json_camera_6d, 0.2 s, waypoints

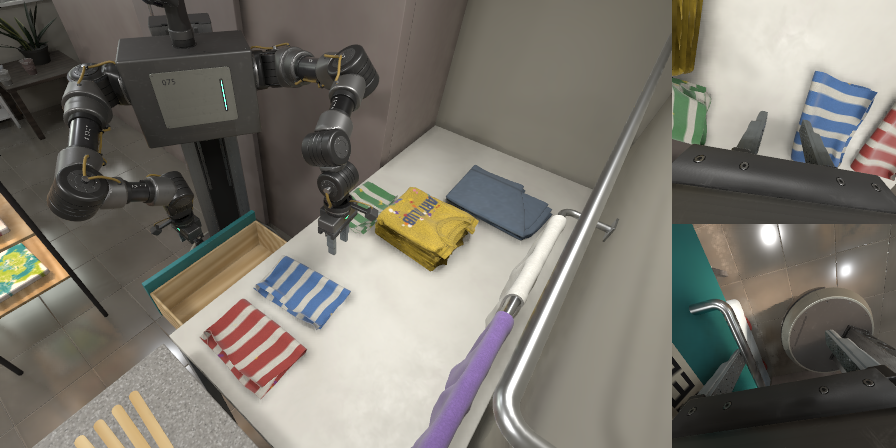R -486 77 1214, -4 70 72, -76 -48 43, 110. L 6 51 943, 1 72 70, -55 58 -59, 46. Base. Camera 1649, 4 -70 -72
{"right": {"position": [-0.486, 0.077, 1.214], "rotation": [-0.646, 0.529, -0.551, -0.763, -0.483, 0.430], "gripper": 0.110}, "left": {"position": [0.006, 0.051, 0.943], "rotation": [0.832, 0.383, -0.400, -0.554, 0.583, -0.595], "gripper": 0.046}, "base": [0.000, 0.000, 0.000]}

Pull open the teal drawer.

{"right": {"position": [-0.502, 0.066, 1.223], "rotation": [-0.646, 0.529, -0.550, -0.762, -0.485, 0.428], "gripper": 0.110}, "left": {"position": [0.006, 0.051, 0.943], "rotation": [0.832, 0.383, -0.401, -0.554, 0.582, -0.595], "gripper": 0.046}, "base": [0.000, 0.000, 0.000]}
